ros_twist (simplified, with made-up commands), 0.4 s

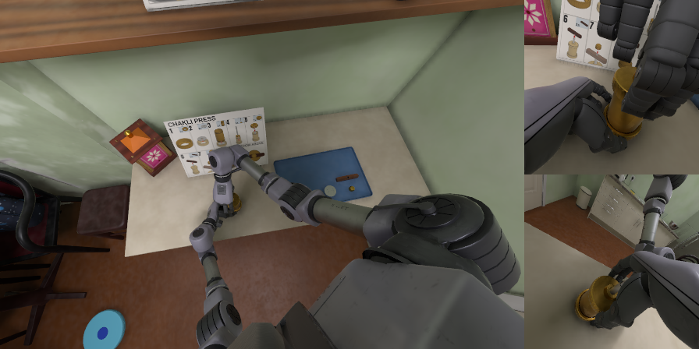R 438 -73 102, 0 0 -100, -72 69 0, 68, tips 15 6 124, 24 89 125, 5 89 125, -11 40 66, -27 37 59. L 442 -57 11, -22 -68 -70, -97 23 8, 42, tips 15 -8 124, 24 -85 126, 5 -45 63, -12 -43 56, -28 -40 51. Base. Camera 201 -38 913, 27 -25 -93, -68 -73 0

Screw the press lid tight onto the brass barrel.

right_twist: {linear: {x: 0.002, y: 0.000, z: 0.000}, angular: {x: 0.00, y: -0.01, z: -0.49}}
right_gripper: {position: 0.050}
right_thumb: {thumb_x: 0.001, thumb_y: 0.033, thumb_z: 0.000}
right_index: {index_x: 0.000, index_y: -0.015, index_z: 0.000}
right_middle: {middle_x: 0.000, middle_y: -0.015, middle_z: -0.002}
right_ring: {ring_x: 0.000, ring_y: 0.000, ring_z: -0.007}
right_little: {little_x: 0.001, little_y: 0.000, little_z: -0.005}
left_twist: {linear: {x: 0.000, y: 0.000, z: 0.000}, angular: {x: 0.00, y: 0.00, z: 0.00}}
left_gripper: {position: 0.027}
left_thumb: {thumb_x: 0.000, thumb_y: 0.000, thumb_z: 0.000}
left_index: {index_x: 0.000, index_y: 0.000, index_z: 0.000}
left_middle: {middle_x: 0.000, middle_y: 0.000, middle_z: 0.000}
left_ring: {ring_x: 0.000, ring_y: 0.000, ring_z: 0.000}
left_little: {little_x: 0.000, little_y: 0.000, little_z: 0.000}
cmd_vel: {linear: {x: 0.000, y: 0.000}, angular: {z: 0.000}}
